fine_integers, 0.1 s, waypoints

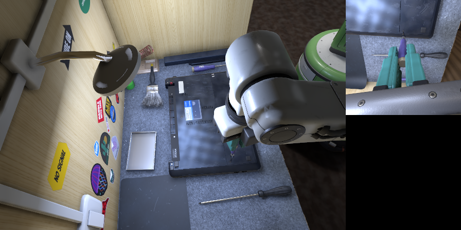R 875 -114 904, 0 0 -100, -85 53 0, 13. Camera 1089 -46 1353, -34 -42 -84, -65 75 -11
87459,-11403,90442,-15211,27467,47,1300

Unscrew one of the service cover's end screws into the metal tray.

87360,-11317,90499,-4004,31226,10,378
